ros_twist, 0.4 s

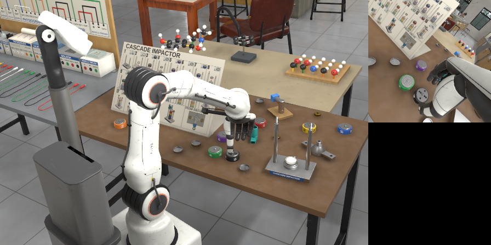R 569 74 76, -4 6 -100, 86 51 0, 72, tips 22 20 177, 30 113 178, 6 113 178, -18 112 173, -39 114 155. Base. Camera -578 -875 1083, 59 62 -52, 69 -72 -7

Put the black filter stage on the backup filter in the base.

twist: {linear: {x: -0.004, y: 0.003, z: -0.007}, angular: {x: -0.40, y: -0.28, z: 0.32}}
gripper: {position: 0.067}
thumb: {thumb_x: 0.000, thumb_y: 0.012, thumb_z: 0.000}
index: {index_x: 0.000, index_y: -0.010, index_z: 0.000}
middle: {middle_x: 0.000, middle_y: -0.010, middle_z: 0.000}
ring: {ring_x: 0.000, ring_y: -0.004, ring_z: 0.000}
little: {little_x: 0.000, little_y: -0.006, little_z: 0.000}
cmd_vel: {linear: {x: 0.000, y: 0.000}, angular: {z: 0.000}}
